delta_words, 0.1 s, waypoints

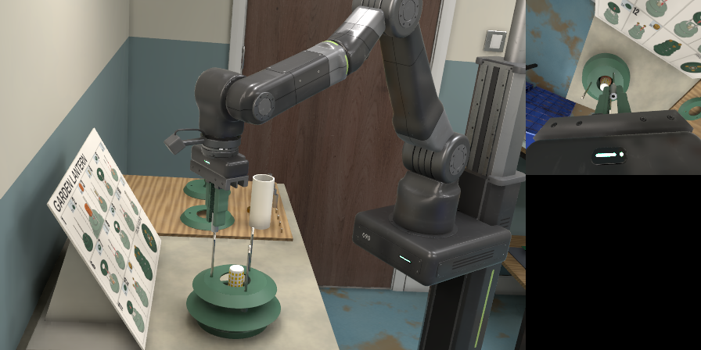R -44 456 1034, 0 100 0, -62 0 79, 11. Base. Camera 1478, 3 34 94, 100 -9 0

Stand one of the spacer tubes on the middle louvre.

R down 6 tipaway 0 close 5 B500500500
